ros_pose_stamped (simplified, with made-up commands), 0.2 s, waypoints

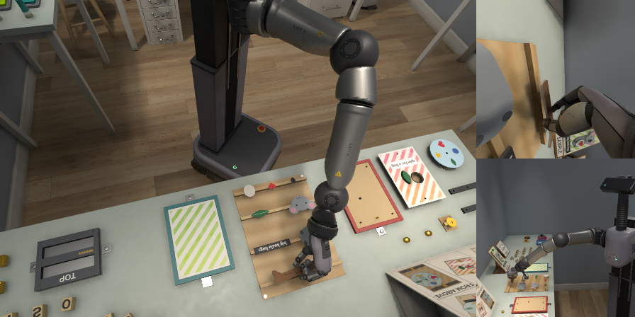R 476 -568 842, -31 -49 -82, 81 -58 4, 7, tips 13 26 104, 13 54 106, 5 36 61, -8 34 54. Base. Camera 357 -728 1526, -21 43 -88, 86 51 5
pose: {position: {x: 0.4761, y: -0.5675, z: 0.8424}, orientation: {x: 0.850, y: 0.430, z: -0.261, w: 0.153}}
gripper: {position: 0.0070}
thumb: {thumb_x: 0.0130, thumb_y: 0.0255, thumb_z: 0.1045}
index: {index_x: 0.0128, index_y: 0.0538, index_z: 0.1056}
middle: {middle_x: 0.0052, middle_y: 0.0363, middle_z: 0.0609}
ring: {ring_x: -0.0085, ring_y: 0.0341, ring_z: 0.0540}
base: {forward: 0.0000, left: 0.0000, turn_left: 0.000}

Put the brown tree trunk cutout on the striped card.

pose: {position: {x: 0.4436, y: -0.5721, z: 0.8513}, orientation: {x: 0.801, y: 0.516, z: -0.244, w: 0.179}}
gripper: {position: 0.0055}
thumb: {thumb_x: 0.0129, thumb_y: 0.0266, thumb_z: 0.1047}
index: {index_x: 0.0130, index_y: 0.0519, index_z: 0.1044}
middle: {middle_x: 0.0051, middle_y: 0.0364, middle_z: 0.0615}
ring: {ring_x: -0.0085, ring_y: 0.0341, ring_z: 0.0535}
base: {forward: 0.0000, left: 0.0000, turn_left: 0.001}
